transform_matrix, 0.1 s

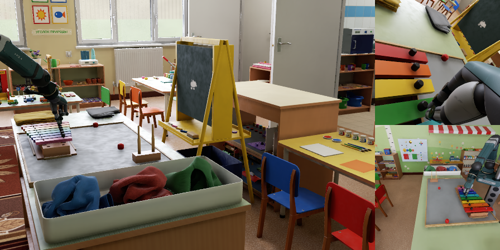R 144 633 104, -1 0 -100, 14 99 0, 0, tips 14 41 125, 17 52 126, 7 43 71. Base. Camera 1122 -930 534, -24 94 -25, 97 25 0
matrix: -0.990 0.142 -0.010 0.144 0.142 0.990 0.001 0.633 0.010 -0.001 -1.000 0.104; gripper: 0.000; thumb: 0.014 0.041 0.125; index: 0.017 0.052 0.126; middle: 0.007 0.043 0.071
base: 0.000 0.000 0.000

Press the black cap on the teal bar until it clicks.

matrix: -0.986 0.167 -0.008 0.158 0.167 0.986 0.001 0.615 0.008 -0.001 -1.000 0.107; thumb: 0.015 0.045 0.124; index: 0.018 0.049 0.125
